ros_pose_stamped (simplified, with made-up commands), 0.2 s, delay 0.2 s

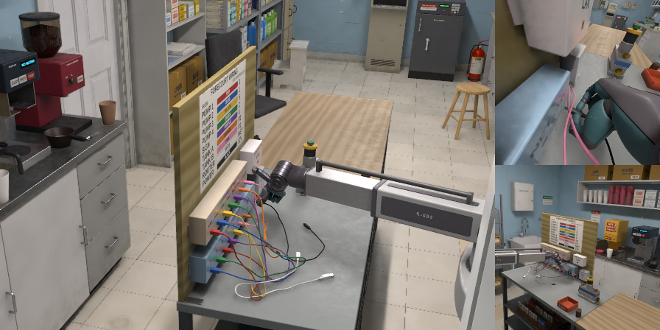R 798 -323 59, 45 4 -89, -4 -100 -6, 0, tips 17 37 105, 19 56 103, 7 33 70, -8 29 63, -17 31 56. Base. Camera 354 1509 1028, 24 -89 -40, -96 -27 2
pose: {position: {x: 0.7982, y: -0.3235, z: 0.0592}, orientation: {x: -0.972, y: 0.029, z: -0.230, w: 0.026}}
gripper: {position: 0.0000}
thumb: {thumb_x: 0.0168, thumb_y: 0.0367, thumb_z: 0.1050}
index: {index_x: 0.0193, index_y: 0.0562, index_z: 0.1034}
middle: {middle_x: 0.0071, middle_y: 0.0325, middle_z: 0.0696}
ring: {ring_x: -0.0075, ring_y: 0.0286, ring_z: 0.0634}
little: {little_x: -0.0168, little_y: 0.0308, little_z: 0.0558}
base: {forward: 0.0000, left: 0.0000, turn_left: 0.000}

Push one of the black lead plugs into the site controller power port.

pose: {position: {x: 0.8015, y: -0.3237, z: 0.0591}, orientation: {x: -0.974, y: 0.009, z: -0.226, w: 0.029}}
thumb: {thumb_x: 0.0184, thumb_y: 0.0468, thumb_z: 0.0989}
index: {index_x: 0.0206, index_y: 0.0470, index_z: 0.0980}
middle: {middle_x: 0.0071, middle_y: 0.0327, middle_z: 0.0695}
ring: {ring_x: -0.0080, ring_y: 0.0289, ring_z: 0.0631}
little: {little_x: -0.0169, little_y: 0.0308, little_z: 0.0557}
